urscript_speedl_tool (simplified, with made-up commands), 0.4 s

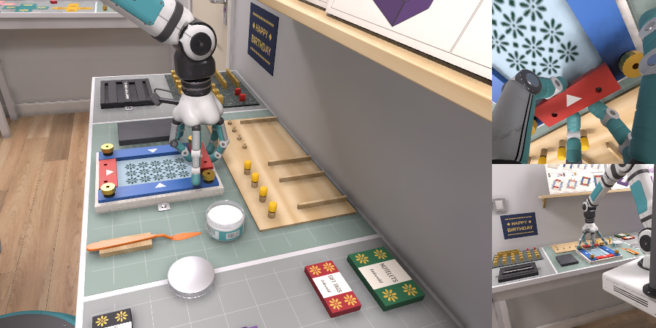R -74 424 684, 5 100 2, 95 -5 31, 36, tips 0 -26 147, 99 -32 140, 15 21 146, -16 21 147, -101 -33 139. Base. Camera 462, 3 55 84, 100 -6 0

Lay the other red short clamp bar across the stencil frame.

speedl(in_tool([-0.002, -0.001, 0.003, 0.00, 0.00, 0.00]), a=5)
rq_move(221)
set_thumb([0.000, 0.000, 0.000])
set_index([0.000, 0.000, 0.000])
set_middle([0.000, 0.000, 0.000])
set_ring([0.000, 0.000, 0.000])
set_little([0.000, 0.000, 0.000])
set_base([0.000, 0.000, 0.000])
